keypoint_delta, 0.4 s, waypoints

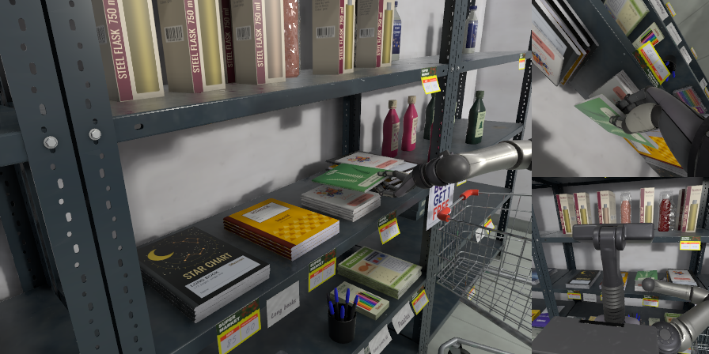R 304 347 982, -67 -19 72, -13 98 14, 4, tips 12 36 104, 19 51 106, 3 54 104, -10 54 102. Base. Camera 459, -2 32 95, 100 5 0

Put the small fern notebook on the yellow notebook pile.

R428500463499505498500496497t504518492i499487495m500498499r500497499 B500500500
